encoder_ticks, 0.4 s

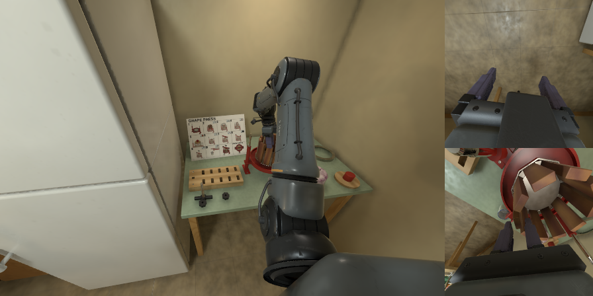R joints 6 135 -88 82 -36 53 -94, -46 -781 981, -24 10 -97, -40 -92 0, 27. L joints -11 -3 -8 118 -16 -108 23, 350 160 692, 0 0 -100, 0 -100 0, 94. Torso joints 397. Base. Head -85 37. Camera 167 -87 1465, 6 -80 -60, -100 -8 0
2117,3579,1045,2986,1633,2653,978,27,1919,2009,1952,3391,1862,819,2312,94,397,0,0,2048,1077,2469

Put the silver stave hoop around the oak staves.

2259,3633,902,2976,1654,2637,1014,42,1920,2009,1953,3391,1862,819,2312,94,397,0,0,2048,1077,2470
